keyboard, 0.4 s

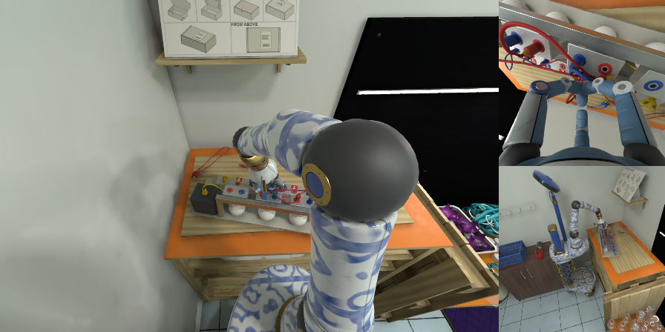R 74 546 436, 32 93 19, -85 19 49, 0, tips 0 -7 135, 5 4 134, -7 4 135. Base. Head -3 46. Camera 1597, 0 72 70, 100 0 0

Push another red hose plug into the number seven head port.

> a14 r8 s9 i1
